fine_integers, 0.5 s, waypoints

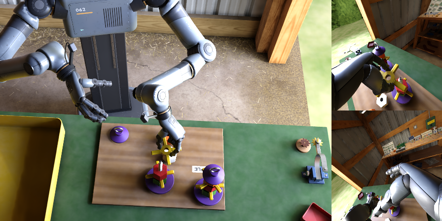R 551 -18 493, 20 87 -45, 96 -26 -7, 96, tips 17 -13 122, 29 106 123, 6 107 125, -18 107 121. L 634 177 239, 27 -27 -92, -55 -83 8, 21, tips 16 -20 124, 26 -69 125, 6 -45 64, -13 -42 57. Camera 1337 1 1750, -49 11 -86, 17 98 3
55052,-1778,49312,-17817,-13076,-10309,9600,1684,-1268,12194,2906,10595,12350,560,10699,12461,-1797,10678,12108,63416,17719,23949,27910,-8215,5049,2052,1630,-1988,12375,2550,-6882,12483,560,-4497,6352,-1347,-4196,5681

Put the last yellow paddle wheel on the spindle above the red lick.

55111,-1822,49338,-17805,-13079,-10300,9600,1682,-1267,12195,2905,10593,12351,560,10697,12462,-1797,10676,12109,66309,15258,22226,27780,-8126,4949,503,1846,-3104,12222,2454,-5831,12209,560,-4506,6354,-1324,-4120,5721
